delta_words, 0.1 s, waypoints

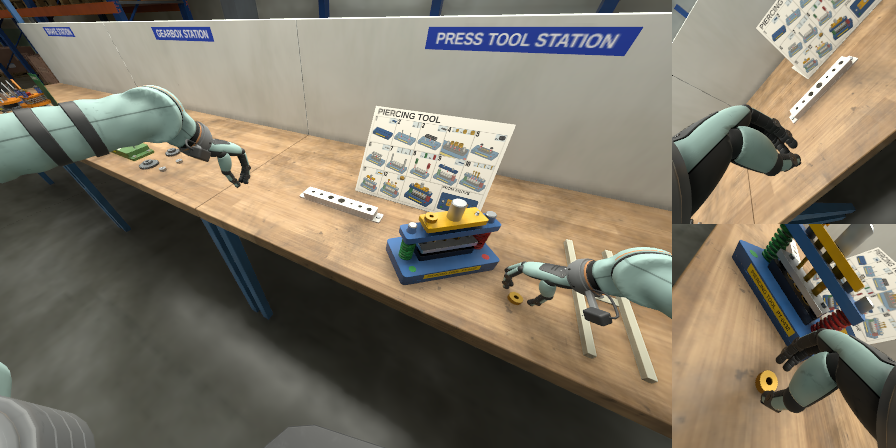R 398 483 281, 0 100 0, -47 0 88, 38, tips 12 14 104, 20 64 105, 5 64 105. L -234 294 471, 0 100 0, -48 0 -88, 5, tips 13 -30 105, 20 -48 105, 5 -48 105. Base. Camera 517, -2 68 73, 100 3 0

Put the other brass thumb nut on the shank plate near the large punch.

R down 14 tipaway 0 close 1t501502500i500499500m501499500 L left 1 tipaway 0 open 1t500501500i500499501m500500501 B499499500
